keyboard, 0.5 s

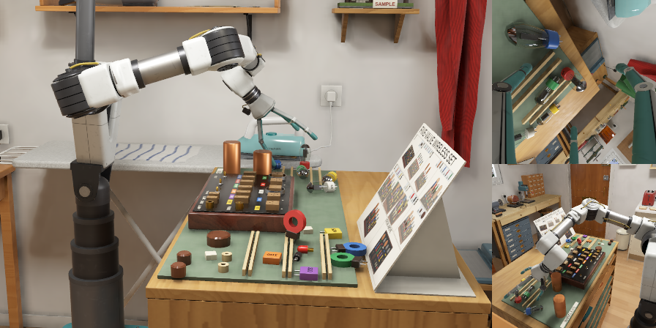R 162 416 2064, 66 73 17, 71 -68 19, 175, tips 0 -96 200, 83 48 200, -83 48 200. Base. Camera 527, 0 23 97, 100 -1 0

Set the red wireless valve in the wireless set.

> x98 thumb 0 62 5 index -38 -23 5 middle 38 -23 5
